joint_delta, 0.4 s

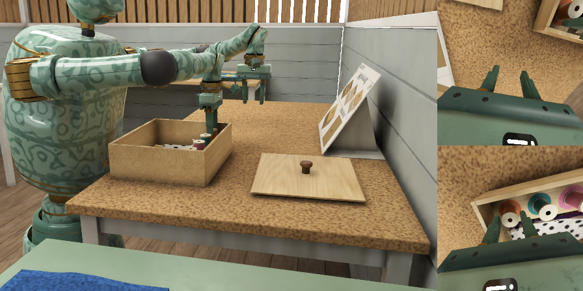R joints 110 -7 -93 79 129 -106 118, 475 107 887, 2 -1 -100, 1 -100 1, 41. L joints 106 41 -74 86 140 -135 6, 582 250 961, 0 0 -100, -100 0 0, 46. Torso joints 201. Base. Camera 798 -1072 1202, -24 93 -29, 97 25 0

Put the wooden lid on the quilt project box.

R562517525494562462494505 L500499500500500500500500 B500500500
